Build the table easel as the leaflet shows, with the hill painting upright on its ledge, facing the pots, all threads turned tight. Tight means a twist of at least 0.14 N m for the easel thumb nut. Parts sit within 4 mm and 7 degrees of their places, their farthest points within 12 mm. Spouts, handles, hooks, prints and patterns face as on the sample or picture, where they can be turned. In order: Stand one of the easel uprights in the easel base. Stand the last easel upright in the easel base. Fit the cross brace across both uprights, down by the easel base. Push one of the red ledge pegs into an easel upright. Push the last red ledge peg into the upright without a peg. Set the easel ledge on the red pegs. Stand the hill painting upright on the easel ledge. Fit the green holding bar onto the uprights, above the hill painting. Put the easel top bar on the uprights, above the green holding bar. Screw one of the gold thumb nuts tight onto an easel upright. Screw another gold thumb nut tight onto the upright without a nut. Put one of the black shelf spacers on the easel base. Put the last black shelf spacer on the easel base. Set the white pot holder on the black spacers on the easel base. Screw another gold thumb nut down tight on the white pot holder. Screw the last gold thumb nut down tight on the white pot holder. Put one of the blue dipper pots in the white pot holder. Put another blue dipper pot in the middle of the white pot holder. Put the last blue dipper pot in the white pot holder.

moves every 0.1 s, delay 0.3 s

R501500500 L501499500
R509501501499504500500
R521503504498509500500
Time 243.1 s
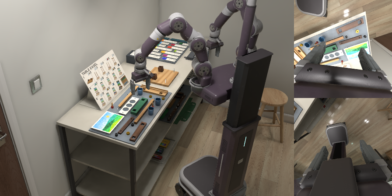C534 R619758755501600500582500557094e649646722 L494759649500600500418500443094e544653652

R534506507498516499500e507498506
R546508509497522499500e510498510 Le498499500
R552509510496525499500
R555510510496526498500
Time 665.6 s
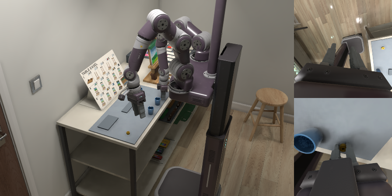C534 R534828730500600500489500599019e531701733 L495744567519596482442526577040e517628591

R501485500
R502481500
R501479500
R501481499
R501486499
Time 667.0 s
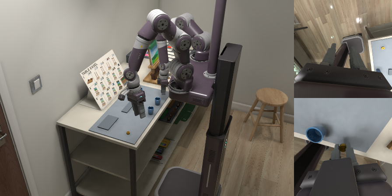C534 R534817732500600500487500599019e532689734 L495744567519596482442526577040e517628591

R508491549500486500500
R508491550500485499500
R507491551501485499500e523498518 Le501500500
R507490551501485500500e524500515
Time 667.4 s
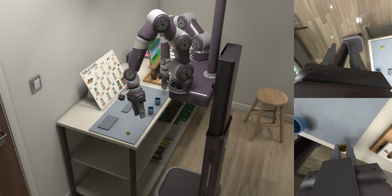C534 R536814747499600500472500596019e539687742 L495744567519596482442526577040e517628591

R507490549500486500500e521501515 Le500501500
R508491544500487500500
R506493535501490500500
R504495523501493500500
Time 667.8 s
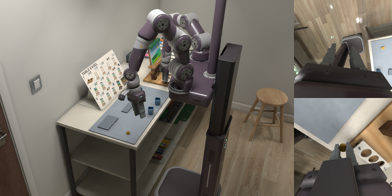C534 R539811771500600499449501586019e550686753 L495744567519596482442526577040e518628591

R502497511501496500500
hold
hold
hold
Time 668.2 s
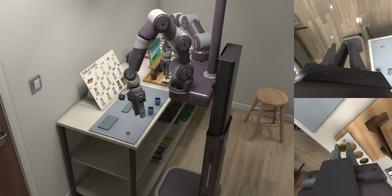C534 R541809782500600500440500580019e554687757 L495744567519596481442526577040e518628591

R500505500
R500511500
R500513500
R501512500500501500500
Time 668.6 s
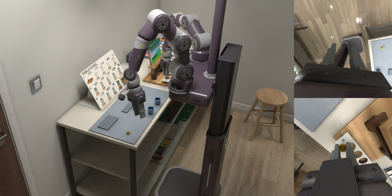C534 R541810782500600500439500580019e554688757 L495744567519596482442526577040e518628591

R501510500
R501507500
R501504499
hold
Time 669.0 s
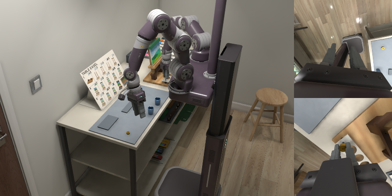C534 R541815783500600500440500580019e554694758 L495744567519596481442526577040e518628591

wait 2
R500500499
R500502499
R501503499
R501503499
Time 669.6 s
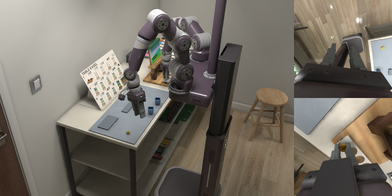C534 R541817783500600500440500580019e553695758 L495744567519596481442526577040e518628591

R501499499
hold
hold
hold
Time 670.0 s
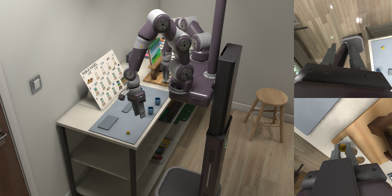C534 R541817783500600500440500580019e553696758 L495744567519596482442526577040e518628591

hold
hold
R501494500
R501489500
R501487499
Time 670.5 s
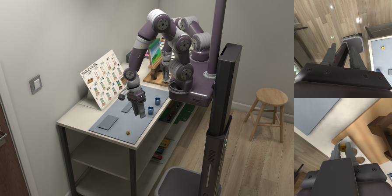C534 R541817783500600500440500580019e553696758 L495744567519596481442526577040e518628591

R501486500499499500500
R501485500
R501485500
R501490500
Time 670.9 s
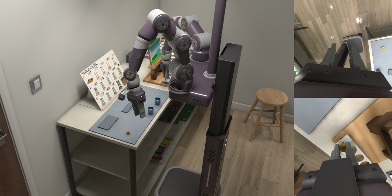C534 R541813783500600500440500580019e554691757 L495744567519596481442526577040e518628591

hold
R501499500
hold
R501500499
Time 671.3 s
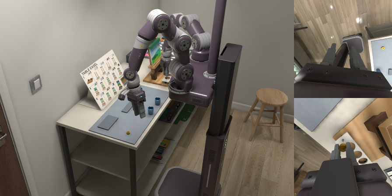C534 R541809783500600499439501580019e554688757 L495744567519596481442526577040e518628591

R500505499
R500511499501500501500
R501514499
R501513500
R500510499
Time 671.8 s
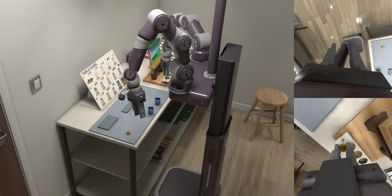C534 R541810783500600499439501580019e554689757 L495744567519596481442526577040e518628591

R500507499
R501503499
R501500499
hold
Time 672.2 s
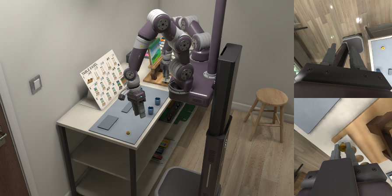C534 R541816783500600500439500580019e554695758 L495744567519596481442526577040e518628591

hold
R501500499
R501501499
R501503500
R501504500
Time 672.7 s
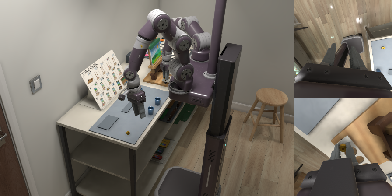C534 R541817783500600500439500580019e554695758 L495744567519596481442526577040e518628591

R501498499
R500496499
hold
hold
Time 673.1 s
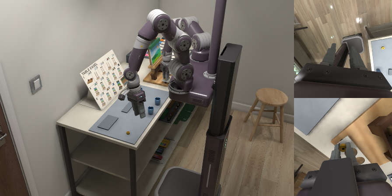C534 R541818783500600500439500580019e554696758 L495744567519596482442526577040e518628591

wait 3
R501500500
R501501500
hold
R500500500
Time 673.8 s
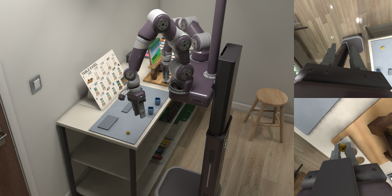C534 R541817783500600500439500580019e554696758 L495744567519596481442526577040e518628591

R500501499
hold
R501501500
R501502500
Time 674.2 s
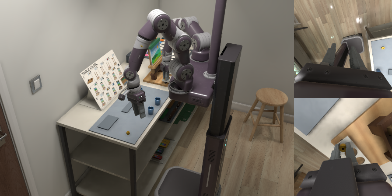C534 R541818783500600500439500580019e554697758 L495744567519596481442526577040e518628591

hold
R500501500
R500501500
hold
